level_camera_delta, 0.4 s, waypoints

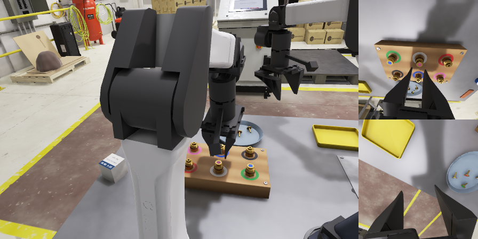R 339 349 720, 4 100 -4, -89 2 -45, 75. L 72 367 451, 7 98 19, -92 0 39, 28. Camera 467, -4 50 86, 100 8 0

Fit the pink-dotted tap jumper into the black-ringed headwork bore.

L500523505495499503500
